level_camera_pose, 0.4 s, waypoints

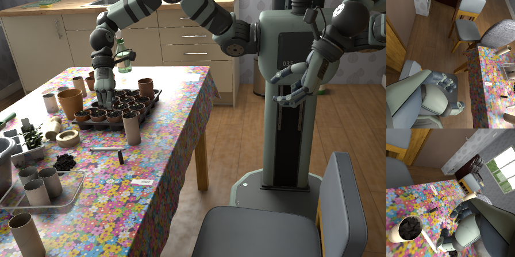R -269 403 896, 0 100 0, 7 0 -100, 17, tips 13 17 91, 14 57 92, 5 36 63, -8 33 56. L 168 296 695, -80 46 39, -6 -70 71, 31, tips 13 -17 104, 20 -60 105, 5 -60 105, -9 -34 55. Camera 548, -3 48 88, 100 7 0
R433601474500600500507500400017t500500500i500500500m500500500r500500500 L542574424420546539494430571031t500500500i500500500m500500500r500500500

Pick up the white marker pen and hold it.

R427622471499600499512499401012t500503500i500499500m500500499r500501500 L535579429404511528504412548025t500498500i500502500m500501500r500500501
